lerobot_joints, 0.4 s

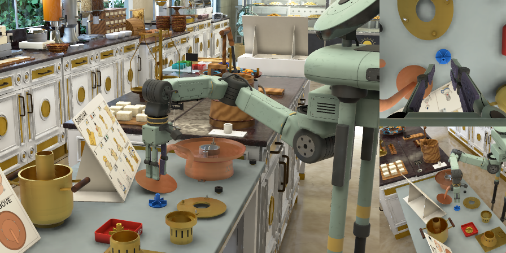R joints 17 109 -81 101 -70 95 -89, 618 288 109, 1 0 -100, 8 100 0, 36. Torso joints 551. Base. Camera -338 1616 668, 52 -82 -25, -84 -54 0
{"j1.pos": 17.2, "j2.pos": 108.8, "j3.pos": -80.8, "j4.pos": 100.9, "j5.pos": -70.0, "j6.pos": 95.0, "j7.pos": -89.1, "grip.pos": 30, "t1.pos": 551.2, "forward.pos": 0.0, "left.pos": 0.0, "turn_left.pos": 0.0}

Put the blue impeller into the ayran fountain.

{"j1.pos": 17.3, "j2.pos": 105.6, "j3.pos": -84.5, "j4.pos": 103.9, "j5.pos": -73.8, "j6.pos": 91.4, "j7.pos": -87.7, "grip.pos": 30, "t1.pos": 551.2, "forward.pos": 0.0, "left.pos": 0.1, "turn_left.pos": 0.0}
